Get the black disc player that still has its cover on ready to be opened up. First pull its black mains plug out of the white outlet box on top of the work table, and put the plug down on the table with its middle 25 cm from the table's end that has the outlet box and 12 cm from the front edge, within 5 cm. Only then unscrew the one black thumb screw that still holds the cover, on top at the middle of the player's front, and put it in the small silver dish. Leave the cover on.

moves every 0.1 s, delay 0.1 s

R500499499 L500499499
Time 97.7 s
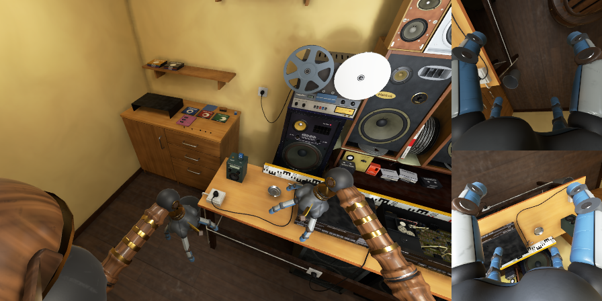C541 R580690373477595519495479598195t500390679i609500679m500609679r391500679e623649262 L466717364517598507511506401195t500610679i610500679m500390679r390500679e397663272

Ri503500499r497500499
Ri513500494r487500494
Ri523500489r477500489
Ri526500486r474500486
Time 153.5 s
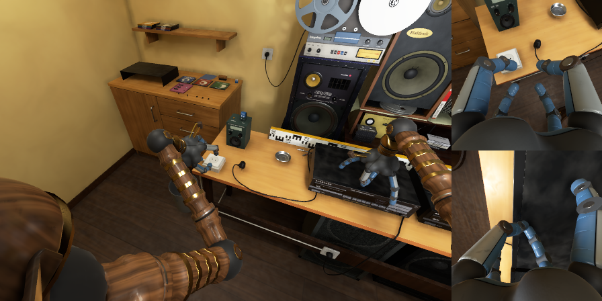C541 R657670395501600500582499557000t500492679i616500676m498507679r384500677e637603292 L484651419548571551586450488062t500541679i540500678m500460679r459500679e502655311

R498504498499451501500e500492504
R498504498499452500500e500492504
R497504498499452500500e499494504
R497503498499451501500e498494503
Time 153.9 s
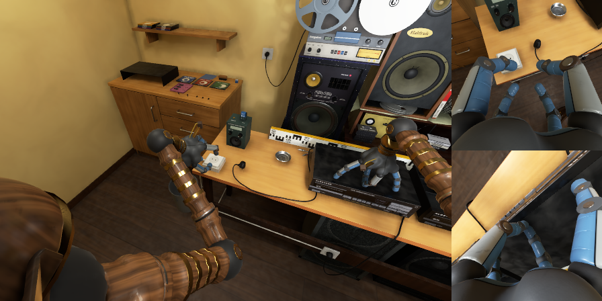C541 R657670395501600500514500599000t500492679i616500676m498506679r384500677e639599292 L484651419548571551586450488062t500541679i540500678m500460679r459500679e502654311

R498504498499451501500
R498504498500452501500
R498503498500452500500
R498504498499451500500e498493504
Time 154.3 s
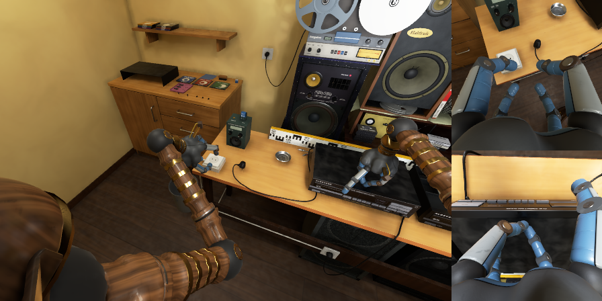C541 R657670396500600501453500588000t500492679i616500676m498506679r384500677e639598292 L484651419548571551586450488062t500541679i540500678m500460679r459500679e502654311

R498504498499451500500
R499504498500452500500
R499503498500452500500
R499503498499451500500
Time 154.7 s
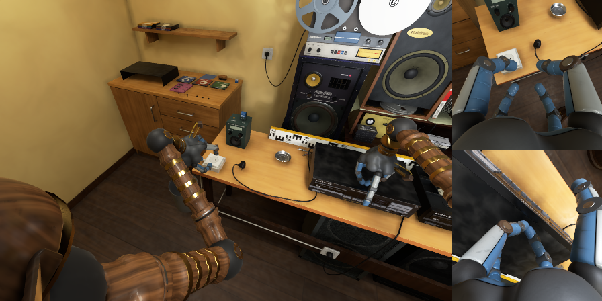C541 R657670396500600500403500526000t500492679i616500676m499506679r384500677e641596292 L484650419548571551586450488062t500541679i540500678m500460679r459500679e502654311

R499504498499451500500e497494505
R499504498500452500500e499494503
R500504498500452500500
R500504498500451500500
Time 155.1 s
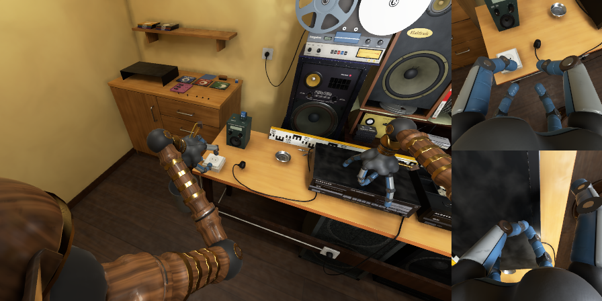C541 R657670396500600500411500455000t500492679i616500676m499506679r384500677e642593292 L484651419548571551586450488062t500541679i540500678m500460679r459500679e502654311

R499504498500451500500
R499503499500455500500e500488505
R500500499500472500500
R500497499500490500500
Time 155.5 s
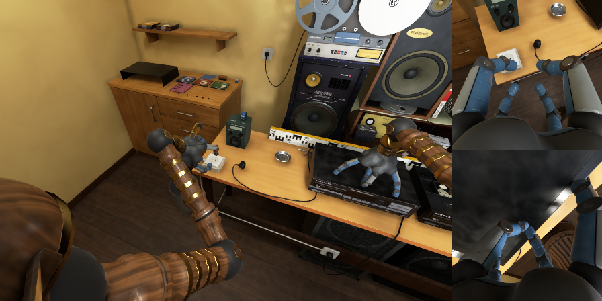C541 R657670395501600500450500413000t500492679i616500676m499506679r384500677e642591292 L484651419548571551586450488062t500541679i540500678m500460679r459500679e502654311

hold
R499497498
Rt500509495
hold
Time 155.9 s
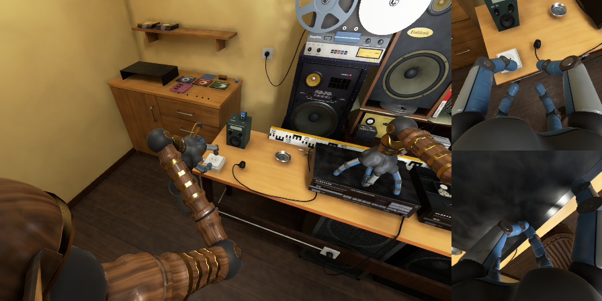C541 R656669395500600500453500412000t500492679i616500676m499506679r384500677e643589291 L484650419548571551586450488062t500541679i540500678m500460679r459500679e502654311

R499499499
hold
R499499499500510500500
R499499499500530500500t500507497i496500502m501491495r504500502
R499499499500543500500t500503498i502500499m501496497r498500499
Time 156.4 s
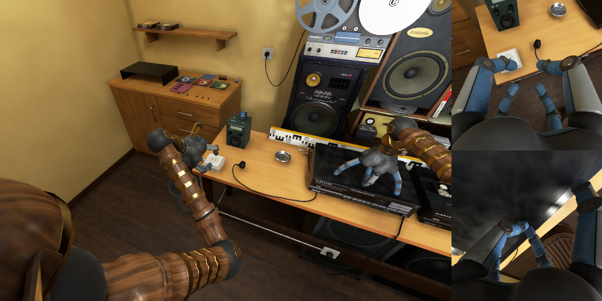C541 R657669395500600500448500415000t500492679i616500676m499506679r384500677e643589291 L484651419548571551586450488062t500541679i540500678m500460679r459500679e502654311

R499499499500547500500i508500496r492500496
R499499499500548500500i512500494r488500494
R499499499500548500500t500503498i512500494r488500494
R498499499500547500500i508500496r492500496e494502505
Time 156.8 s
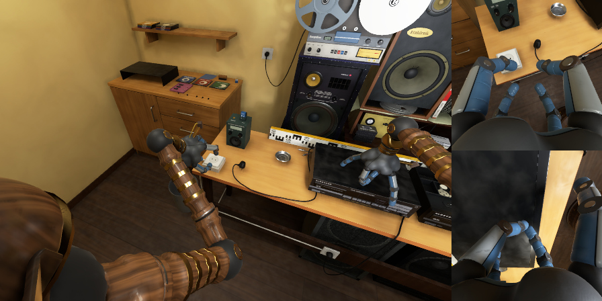C541 R657669395500600500403500477000t500492679i624500673m499507679r377500673e642593291 L484651419548571551586450488062t500541679i540500678m500460679r459500679e502654311

R498499499500547500500i505500497m501496498r494500497
R499499499500547500500t500502498i503500498
R499499498500547500500
R499499498500547500500r499500499e495503505
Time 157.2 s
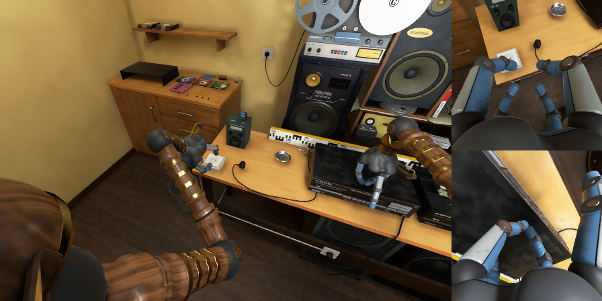C541 R657669395500600500412500547000t500491679i630500669m499507679r369500669e641595291 L484651419548571551586450488062t500541679i540500678m500460679r459500679e502654311

R499499499500547500500
R499498499500547500500
R498499499500547500500e494502505
R499499499500547500500
